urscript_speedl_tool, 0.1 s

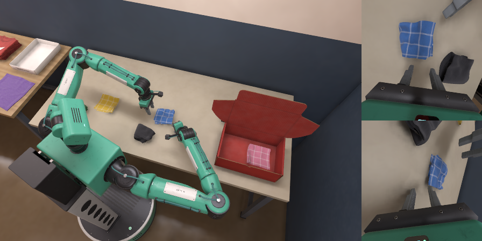R -26 1164 691, -34 71 62, -33 -71 63, 33. L -174 1111 792, 12 99 -5, -29 -1 -96, 44. Base. Camera 2019, 1 84 54, 100 -1 0

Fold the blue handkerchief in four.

speedl(in_tool([-0.010, 0.049, 0.062, 0.00, 0.00, 0.00]), a=5) # right
rq_move(178) # right
speedl(in_tool([0.000, 0.000, 0.000, 0.00, 0.00, 0.00]), a=5) # left
rq_move(153) # left
set_base([0.000, 0.000, 0.00])
